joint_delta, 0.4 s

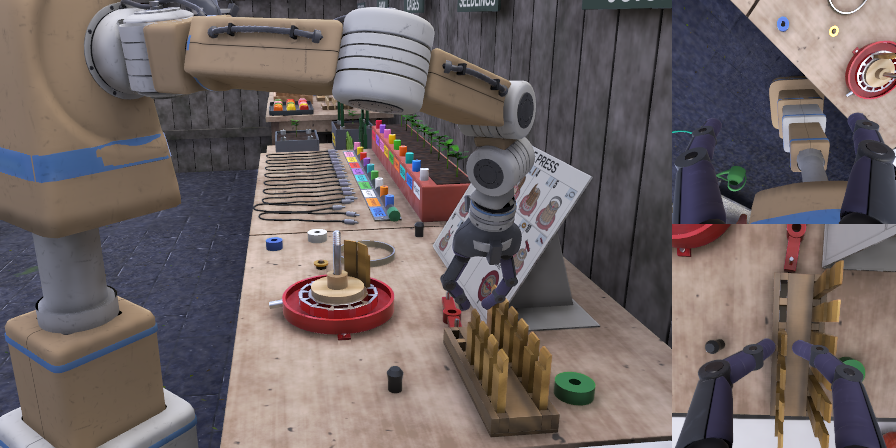R joints 96 85 -115 84 -57 15 137, 333 -554 127, 22 22 -95, 71 -71 0, 17, tips 0 -17 146, 0 16 147. L joints 143 -2 -126 80 -64 58 -102, 396 104 422, 0 0 -100, 0 -100 0, 126, tips 0 75 146, 0 -74 147. Torso joints 581. Base. Camera -453 -960 533, 72 62 -31, 65 -76 -2

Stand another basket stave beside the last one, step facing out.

R462487487490552505506490t500505500i500495500
